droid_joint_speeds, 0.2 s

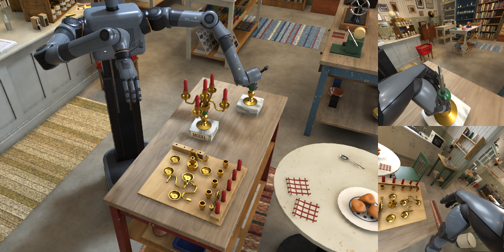R joints 79 45 -46 90 -123 92 -128, 606 -27 426, 0 0 -100, 100 0 0, 96, tips 17 -13 122, 29 106 123, 6 107 125, -18 107 121. L joints 74 77 -121 67 104 -89 -158, 371 680 159, -13 49 -87, 96 26 1, 33, tips 18 -19 124, 25 -68 125, 6 -68 125, -14 -43 57. Torso joints 792. Base. Camera 1800 -207 1205, -73 26 -63, 34 94 0

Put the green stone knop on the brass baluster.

[0.00, 0.00, 0.00, 0.00, 0.00, 0.00, 0.00, 0.00, 0.000, 0.000, 0.000, 0.000, 0.000, 0.000, 0.000, 0.000, 0.000, 0.000, 0.000, 0.000, 0.01, 0.01, 0.00, 0.03, -0.02, 0.00, 0.03, 0.64, 0.000, 0.018, 0.001, 0.000, -0.006, 0.000, 0.000, -0.013, 0.002, 0.000, 0.000, 0.000, 0.000, 0.000, 0.000, 0.00]
